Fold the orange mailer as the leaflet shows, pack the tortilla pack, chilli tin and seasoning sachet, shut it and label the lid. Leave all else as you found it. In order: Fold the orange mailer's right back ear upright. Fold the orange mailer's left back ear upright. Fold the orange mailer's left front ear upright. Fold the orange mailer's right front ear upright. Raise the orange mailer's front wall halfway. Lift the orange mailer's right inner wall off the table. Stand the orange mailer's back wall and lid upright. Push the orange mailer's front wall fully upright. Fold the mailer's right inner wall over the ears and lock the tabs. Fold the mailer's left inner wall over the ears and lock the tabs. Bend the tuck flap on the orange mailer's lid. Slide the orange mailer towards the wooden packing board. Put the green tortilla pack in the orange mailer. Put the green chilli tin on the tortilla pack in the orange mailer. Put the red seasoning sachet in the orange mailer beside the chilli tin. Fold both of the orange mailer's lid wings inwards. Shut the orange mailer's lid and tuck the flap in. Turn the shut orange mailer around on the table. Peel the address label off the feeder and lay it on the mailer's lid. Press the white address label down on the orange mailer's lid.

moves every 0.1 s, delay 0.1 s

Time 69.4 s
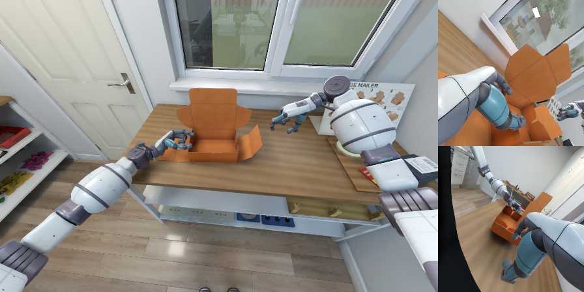C548 R573620383479598501402479502057t525507651i521614653m509554593e631606284 L463635384600509498497501400043t532487654i526401655m508446591e364624254 E500548

Rt497481501
hold
Rt499496499
hold
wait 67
R502516502500500502500t500503501i500493502 L500513501
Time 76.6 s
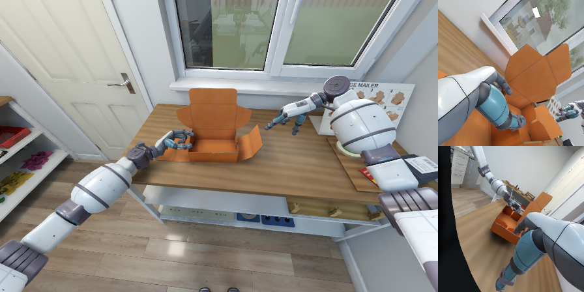C548 R573620383479598501402479502085t522486652i521629653m509554593e631606284 L463635384600509498497501400043t532487654i526401655m508446591e364624254 E500548

R502529501500500504500t499507502i500492502 L500513502
R496536501499500505500t499509501i500491501
R487529502499500506500t500503501i500495501 L501512503
R478521503500500507500t501511503i501486502m500500497e491514496
R471514503500500509500t500501500i500498500m500501500
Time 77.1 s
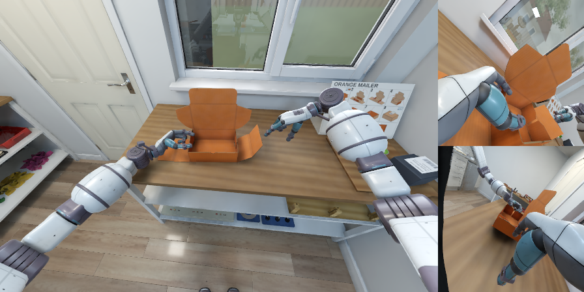C548 R570632383471596500404471502072t521493654i521618655m509554593e628613281 L463635384600509498497501400044t531488654i526402655m508446591e364624255 E500548

R468507503500500512500t500502499i500500499m500500501
R468503502500500515500t500501498i500502498
R468499503500500516500t500500499i500500499
R467499502500500515500t500508501i500490501m500500497
R466498503500500513500t500520501i501478500m500499496
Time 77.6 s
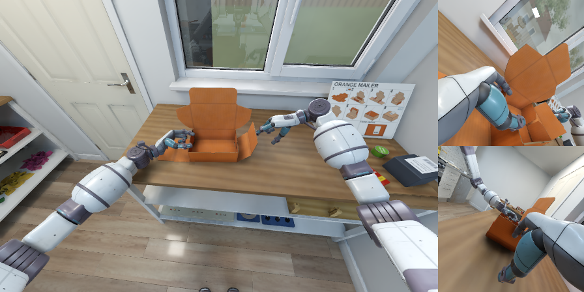C548 R554633383450587500413450501065t522498653i522613654m509554593e618622280 L463635384600509498497501400044t531488654i526402655m508446591e364624255 E500548

R467498503500500510500t501523501i502477500m500499496
R468499503500500508500t501527498i502475497m500500496
R470500503500500507500t499495499i498515500m500501504
R472502502500500505500t499487499i497525500
R474504503500501504500t499498500i497514501
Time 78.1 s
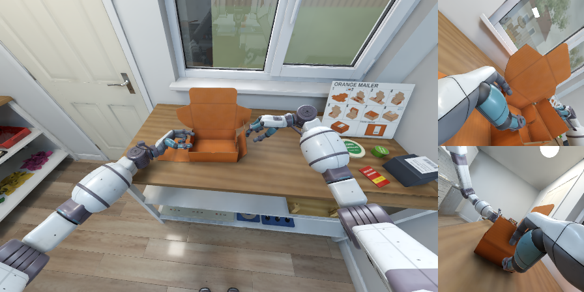C548 R537631383437577501423437501034t522520654i522595655m509554591e609628281 L463635384600509498497501400044t531488654i526402655m508446591e364624255 E500548

R477505503t500504499i499502499
R479506502t500503500i500502500
R482504502500500499500t500496500i501500500e496501503
R485504502500500498500t500498500i501499500
R488504503500500497500i501496500
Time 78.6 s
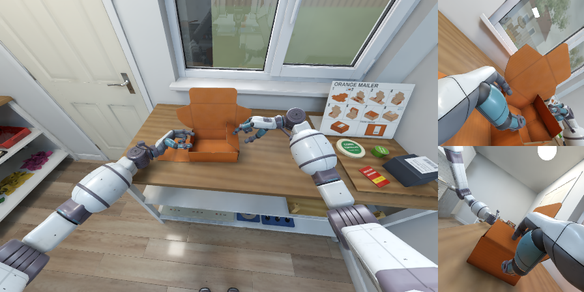C548 R526632383436577501423436501042t521517654i521604655m509554593e605630282 L463635384600509498497501400044t531488654i526402655m508446591e364624255 E500548

R489505503499500497500t500503500i500495500
R490504503499500496500t500503500i500495500
R490504503500500496500t500504500i500495500
R491504502500500495500t500504500i500495500
R492504502500500495500m500500499
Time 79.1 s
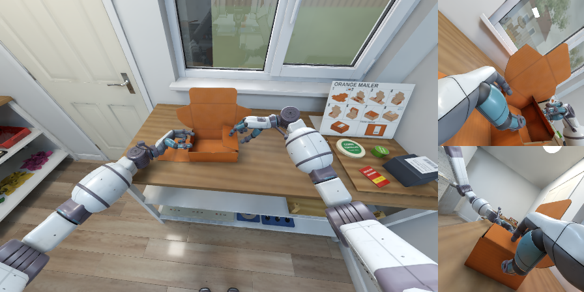C548 R522633384440580501420440501034t522520653i521597654m509554593e604630284 L463635384600509498497501400044t531488654i526402655m508446591e364624255 E500548

R493503502500500495500t501512498i502487498m500500497
R494505502500500495500t501518497i502482497m500499496
R495504503499500494500t502525494i504474494m500500496
R496504503499500494500t502520495i503482496m500500496
R494503503500500494500t501516497i501491499m500500496
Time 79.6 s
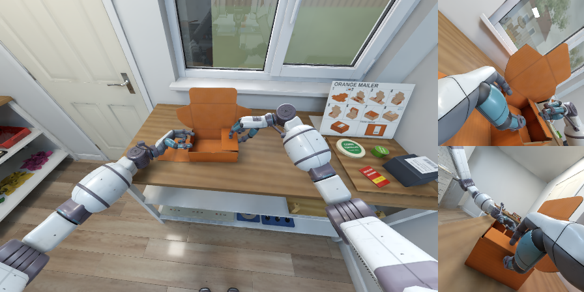C548 R520634384448585501415448502011t522533652i524576651m509554588e605627286 L463635384600509498497501400044t531488654i526402655m508446591e364624255 E500548

R492504502500500494500t500509499i499501502m500500496 L499513501
Rt500504500i499507502
Rt500499500i498511502m500501499
Rm500500501
Rt500502500i499503501
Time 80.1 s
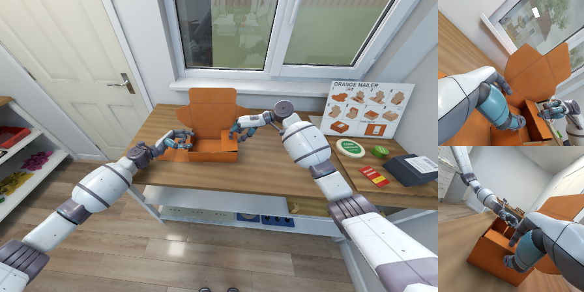C548 R519634384454589501411454502019t522530652i523584654m509555584e605626287 L463635384600509498497501400044t531488654i526402655m508446591e364624255 E500548

R496504502
R496504502500500499500i500499500
R494505502499500493500m500500502
R493506502499500486500
R492507503499500482500m500500502
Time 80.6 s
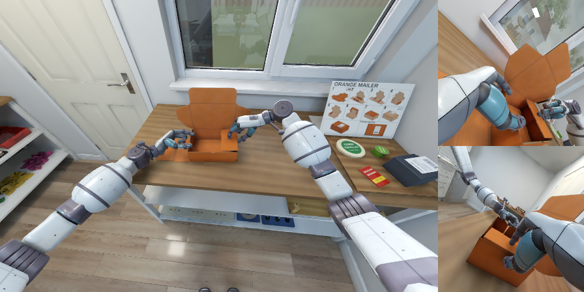C548 R518635384459591501409459502019t522529653i523584654m509554586e606623290 L463635384600509498497501400044t531488654i526401655m508446591e364624255 E500548

R493508502499500480500
R494508502499500480500m500500501
R495507502500499481500
R496508503500500485500t501506499i500498500
R498508503500500489500m500500501
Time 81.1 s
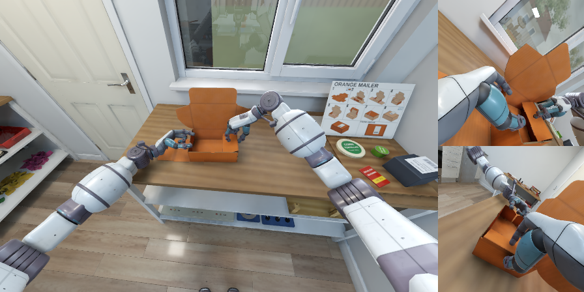C548 R518637384491600500400491501018t521530653i523584654m509554588e606615298 L463635384600509498497501400044t531488654i526401655m508446591e364624255 E500548

R501509502499500497500t501506499i500497500
R503508502500500504500t500507499i500497499
R505510502500500509500t501508499i501496499m500501499
R506509502500500511500t501508499i501495499
R506510502499500513500i501494499
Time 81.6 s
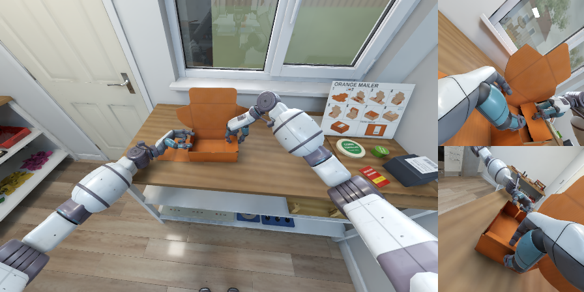C548 R519640384490599501401490502012t522535652i523581653m509554588e607618295 L463635384600509498497501400044t531488654i526401655m508446591e364624255 E500548

R505509502500500515500t501506499i501493499m500500499
R504509502500500514500t500507499i501492499
R504508502500500512500t500508498i501492498m500500499
R502507502t500508498i501490498m500500499
R500507502499500501500t500509498i501489497m500500499
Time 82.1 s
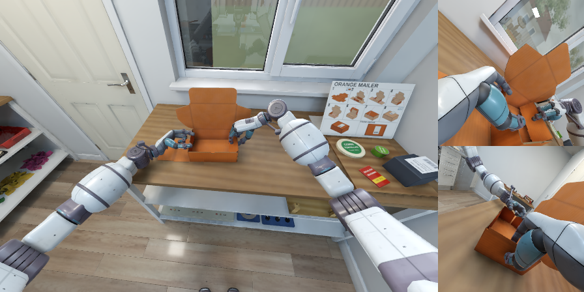C548 R521642384468595501405468502006t523540651i524578654m509555586e608623289 L463635384600509498498501400044t531488654i526401655m508446591e364624255 E500548

R500506503499500497500i502487496m500500499
R500506503499500496500t501510498i502486496m500500499
R500507503500500496500t501511498i502485496m500500499
R500507503500500496500t501511497i503484495m500500499
Rt501512497i503483495m500500499
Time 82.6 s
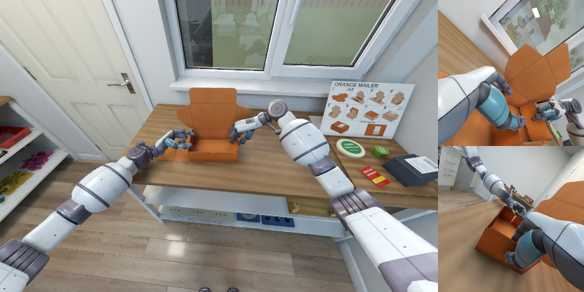C548 R521642384473596501404473502003t523542652i524577654m509555584e608622290 L463635384600509498497501400044t531488654i526401655m508446591e364624255 E500548

hold
Rt501513496i503481494m500500499
hold
Rt501514495i503480493m500500498
hold
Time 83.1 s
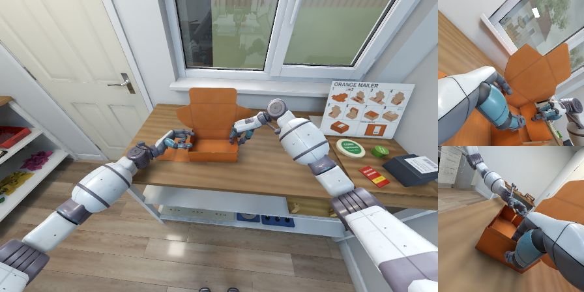C548 R521642384474597501403474502002t523543652i524577654m509555583e608622291 L463635384600509498497501400044t531488654i526401655m508446591e364624255 E500548

Rt501516495i503478492
hold
Rt501517494i504477491m500500499
hold
R499509503t502519493i505475490m500501498
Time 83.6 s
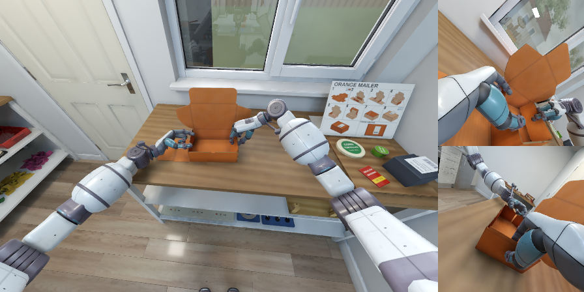C548 R521642384474597501403474502002t523543651i524576654m509555581e608622291 L463635384600509498497501400044t531488654i526401655m508446591e364624255 E500548

R499513503
R498517502499499499500t502520493i504474489
R497520501t501522492i502475490
R496522501499500498500
R495525502499500497500
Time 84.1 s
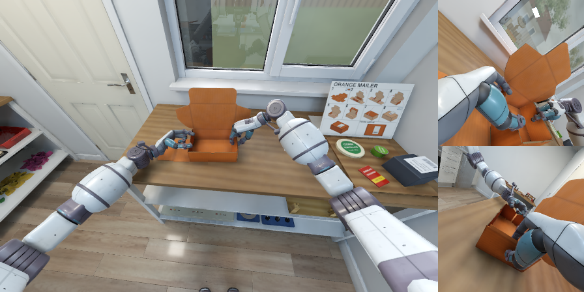C548 R521643385475597501403475501000t524546650i525574653m509557579e607622291 L463635385600509498497501400044t531487654i526400655m508446591e364624256 E500548

R493526502499500493500
R491526502498500489500
R491526502498500491500
hold
R494524502498500499500
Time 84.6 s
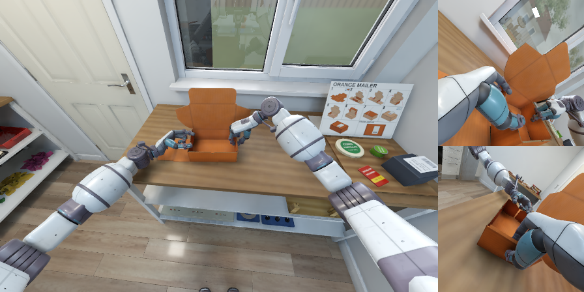C548 R521644385487599502401487502000t524545650i525568652m509557576e607619295 L463635385600509498497501400043t531486654i526399655m508446591e364624256 E500548

R494524502
hold
hold
R495517502498499503500 L502511501
R497511502498499507500t500515495i502489496m500500503 L505509500
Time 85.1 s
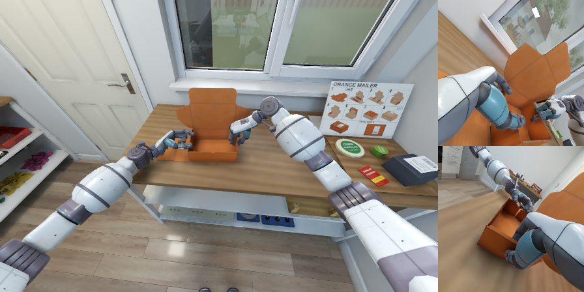C547 R521644385487599502401487502000t524545651i525568651m509556576e607619295 L463635385600509498498501400043t531486654i526399655m508446591e364624256 E500548

R499509502499499511500t500510497i501494498e502509488 L506506500
R501509502499500514500t499507498i500498499 L505501500t492505500i498496500
R500509502499500511500t499504499i500501500 L503494500t492507500i497494500
Rt499503500i500502500 L502488498t494510499i497491499m500500501
Rt499502500i500502500m500498500 L500480497t496510499i498490499e487484501
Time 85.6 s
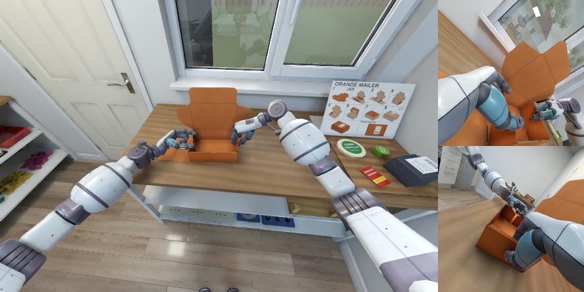C548 R521643384471596501404471501001t523543651i525570652m509558579e608622289 L466632382600509497497500400051t524491654i523393655m508446591e362621255 E500548

Rt499501500i500501500 L499478496t498507499m500500501e485482500
Rt499501500 L499484497t499504500i500496500m500500501
Rt499501500i500500501
Rt499501500
Rt499503500i500498500
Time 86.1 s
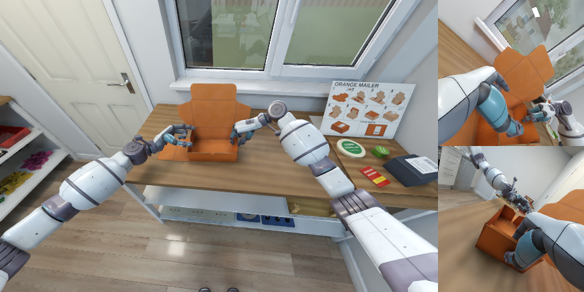C548 R521643384471596501404471501004t523541652i524574654m509556578e608622289 L466625381600509497497500400064t521500653i521384655m508446593e357616255 E500548

hold
Rm500499502
L500504501
L500506502
hold
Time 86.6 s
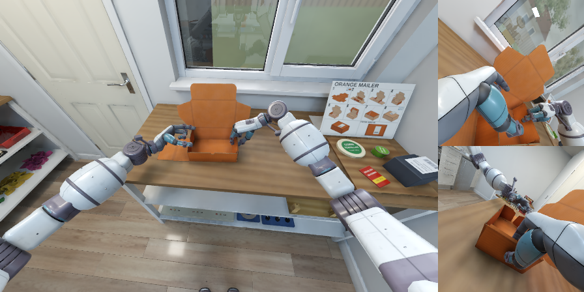C548 R521643384471596502404471501004t523541653i524574654m509556578e608622289 L466625381600509497497500400065t521500653i521384655m508446593e358616255 E500548

Rm500499502
hold
L500503501
Rt500504499i500497499m500499503
Rt500510497i501491497
Rt501517494i502484494
Rt501518494m500500501
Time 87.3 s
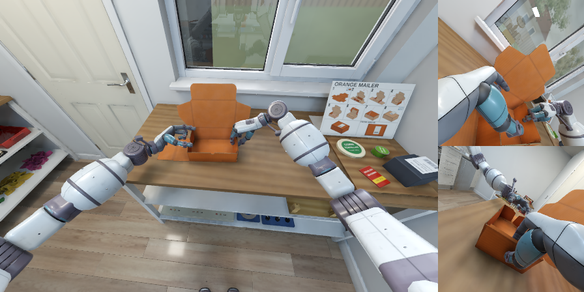C548 R521643384471596502404471501000t523542652i525569652m509556579e608622289 L466626381600509497497500400065t521500653i521384655m508446593e358617255 E500548

Rt501518494i502489496
R499513500498500500500
R499517500498500499500m500499500
R498521500498500497500i502489496
R498525500498500496500
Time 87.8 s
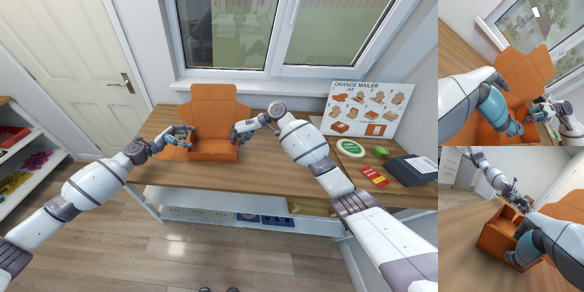C548 R521644385474596503403474501000t523543652i525568652m509558577e608622290 L466626381600509497497500400065t521500653i521384655m508446593e358617256 E500548

R496527500497500494500
R495529500497500491500
R493530500497500487500
R492531500497500485500
R492530500497500489500
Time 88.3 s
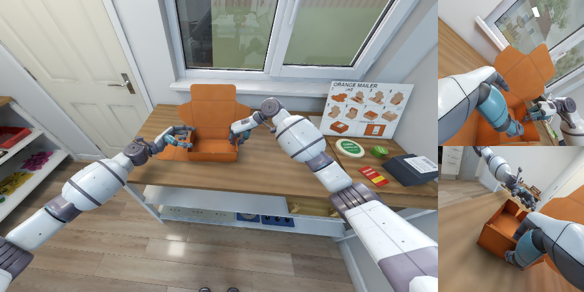C548 R520645385493600503400493502000t523543652i525567652m509556573e607618296 L466626381600509497497500400065t521500653i521384655m508446593e358617256 E500548

hold
R496528500
hold
Rt500517495i501493497
R497523500497500501500t500513497i500497499
R498516500497500503500t500511498i500499500
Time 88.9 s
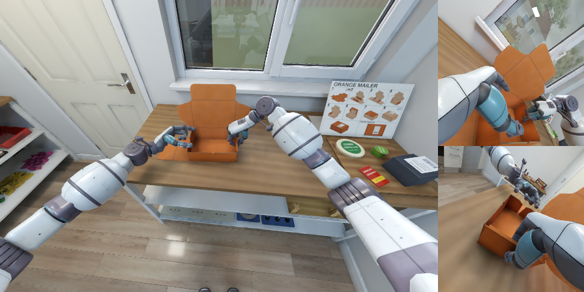C548 R520645385495600503400495502000t523541652i525566651m509555573e607617297 L466626381600509497497500400065t521500653i521384655m508446593e358617256 E500548

R499510500497500504500t500509498i500501501
R500504500497500504500t500508498i500501501
R500503500498499503500i500501500
Rt500507498i500501500
R499505500499500501500i500498500
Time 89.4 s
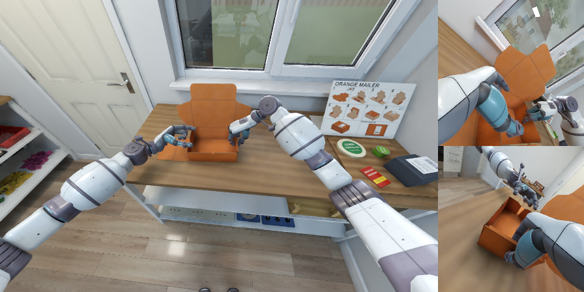C548 R520644383490600501400490501000t522542653i525569653m509556576e608618294 L466626381600509497497500400065t521500653i521384655m508446593e358616255 E500548

Rt500506499i500498500
hold
hold
Ri500497499
R499506500499500501500
R500508500499501505500
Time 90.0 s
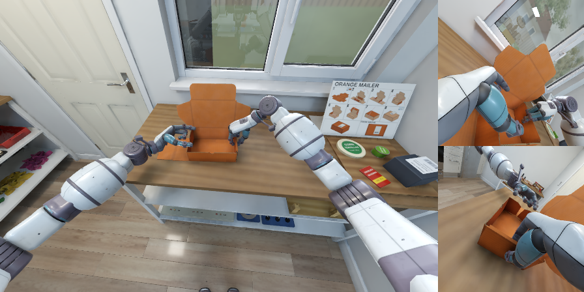C548 R520644384490599501401490502000t522543653i525569653m509556577e608618294 L466626381600509497497500400065t521500653i521384655m508446593e358617255 E500548

R501512500499501510500
R502515500499501510500
R501518500499501508500t500507498i500499500
R500521500t500508498
R498523500498500501500
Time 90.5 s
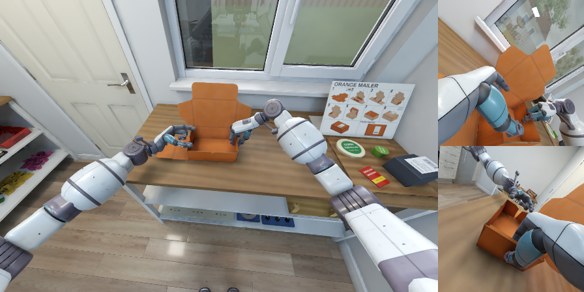C548 R520644385478597502403478503002t522540653i525568653m509557576e608621291 L466626381600509497497500400065t521500653i521384655m508446593e358617256 E500548

R497525500497500496500
R495527500497500493500
R494528500497500490500
R494528500497501488500
R496528500497501491500
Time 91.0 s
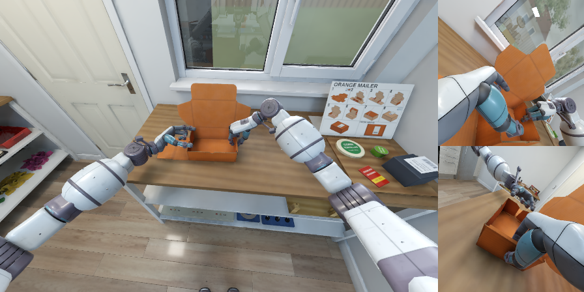C548 R519645385489599503401489503002t522540653i525568653m509556574e607618296 L466626381600509497497500400065t521500653i521384655m508446593e358617256 E500548

hold
hold
R500520500497499502500
R501513499497499504500
R501507500497500505500
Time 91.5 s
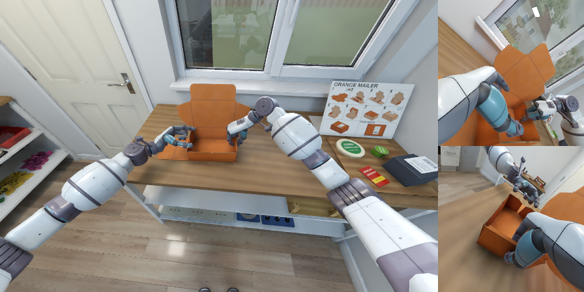C548 R519645385495600502400495503001t522540653i525568653m509555572e607618296 L466626381600509497497500400065t521500653i521384655m508446593e358617256 E500548

R502502500497500505500
R501502500
R500503500t501508498
Ri501497499
hold
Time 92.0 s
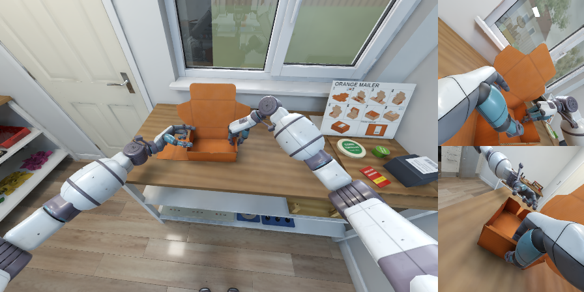C548 R520644384490599501401490503001t521542653i525569654m509556577e607618294 L466625381600509497497500400065t521500653i521384655m508446593e358616255 E500548

L499504502t500498500i500502500
Ri500497499 L495510508i500501500
L491518514500501500500t500493501i500506501m500500499
L493522511t500499500i500501500m500499500
L497520505t500497500i500504500m500499500
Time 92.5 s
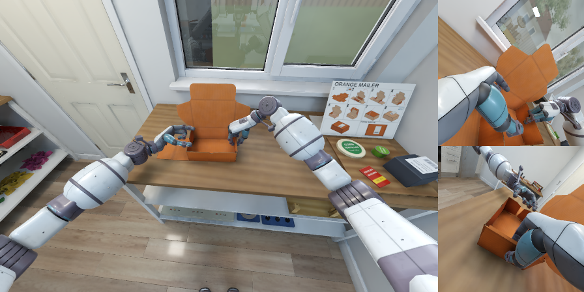C548 R520644384490599501401490503000t521542653i525569653m509556577e607618294 L463630385600509497496500400059t521496654i521388655m508446593e362620257 E500548

L500515500t500498499m500500501
L500511499t500496500i500504500
L500511499499500500500t498495500i499504500
L500512500t497495500m500500499
L500511500t496486500i499512500m500500496
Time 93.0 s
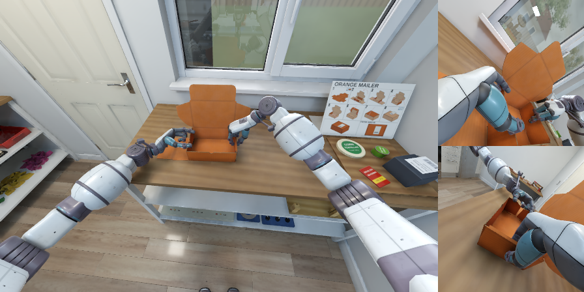C548 R520644384490599500401490503000t521542653i525569653m509556577e607618295 L463634385600508496496500400052t527492654i523393655m508445593e364623256 E500548

Lt496477498i500520498
Lt495482498m500500496
Lt495495499i498507499m500500496
Lt494506500i497497500m500500496
Lt494509501i497494501m500500496
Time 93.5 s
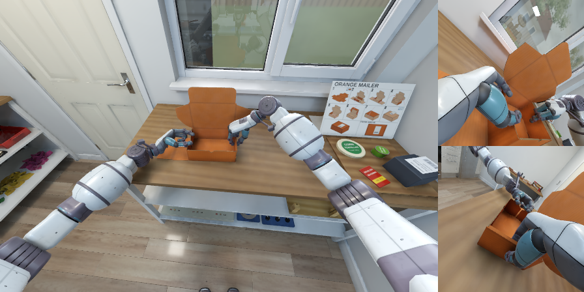C548 R520644384490599500401490503000t521542653i525569653m509556577e607618295 L463635385600509496496501400027t528474653i525408654m508445587e364623256 E500548

R500505500500500501500t501508498i501496499 Lt494510500i497492500m500500496
R501509500500501506500t501510497i501494498 Lt494509500i497492500
R502513500500501511500 Lt493508500i497492500m500500499
R502517500499501510500t501511497 L500508501t493507500m500500502
R501521500499500506500t501512497 Li498493499m500500504
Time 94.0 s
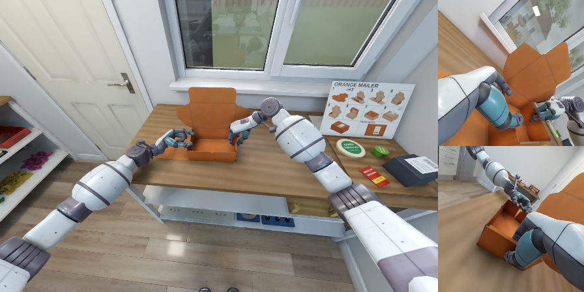C548 R520644385481598502402481504001t521541653i525567653m509558578e608621292 L463635385600509496496500400039t529483653i524402655m508445583e364623257 E500548

R500524500498500500500 Lt492505500i498494499m500500505
R498527500498500495500 Lt492506500
R495528500497500490500 L503508503m500500503
R494528500497500487500i500497499 L506508504
R495527500497501491500 L506504504m500500502e499499502
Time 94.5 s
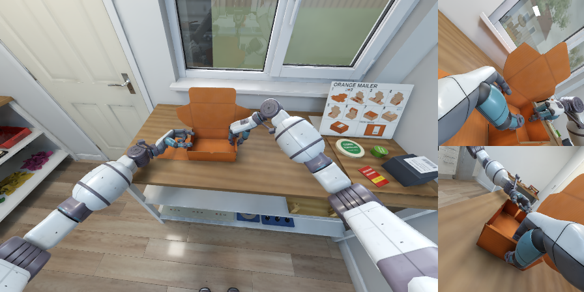C548 R519645386489599502401489504000t521541653i525566653m509557575e606619296 L464635386600509496496500400042t529485653i524400655m508445589e365624258 E500548

L504498503t493504500i497495500e495495502
L502491502t493506500i497492500m500500502e492491502
L501484501t495510500i498489500m500500502e490489501
L499478500t497511500i500489500m500500502e488486500
L499478499i500493500e488486500
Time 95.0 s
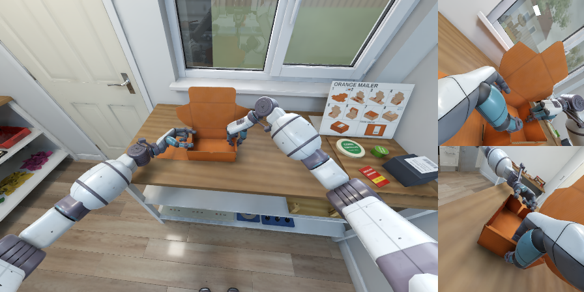C548 R519646385495600502400495505000t521540653i525566653m509556573e606618296 L465629384600509496496500400059t522495654i521388655m508446592e360619258 E500548

R499524500 L499486500m500500501e492490500
Le497496500
hold
L500502504
hold
hold
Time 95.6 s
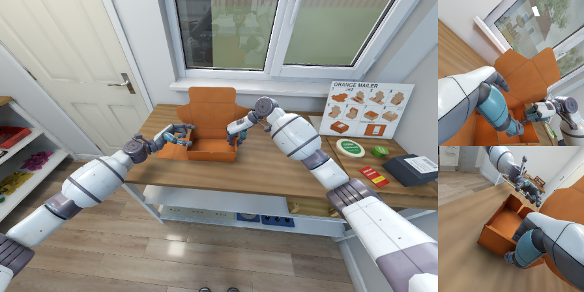C548 R519646385495600503400495505000t521540653i525566653m509556573e606618296 L465625383600509496496500400064t521499654i521385655m508446593e358617258 E500548

L499502505
L499502506
hold
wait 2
R500518500497500502500t501512497
R501512500497500504500i500499500
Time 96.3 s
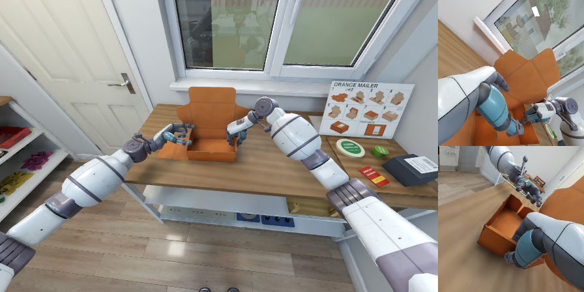C548 R519646385495600502400495505000t521540653i525566653m509556574e606618296 L465624384600509496496500400064t521499654i521385655m508446593e359616258 E500548

R502506500497500505500t501511497 L500502504
R502502500498500505500i500499500
R501501500t501510498i500499500
Rt501509498 L500502500
Rt501508498
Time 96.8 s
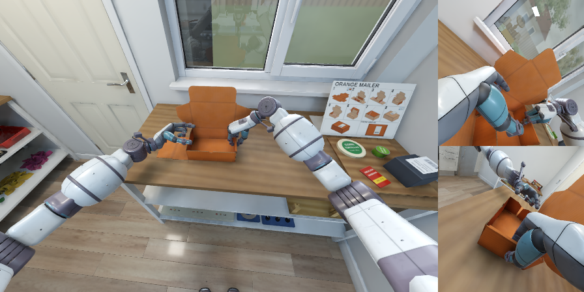C548 R519645384490599501401490505000t521542653i525569654m509556578e607619294 L465624383600509496496500400064t521499654i521385655m508446593e358616257 E500548

Ri501497498
Rt501507498
hold
Rt500505499i500498500 L499503500501501500500i500501500
R501503500t500502500i500499500 L494503502505504504500t500497500i500504500
Rt500499500i499500500 L488502504509509508500t500493500i500507500
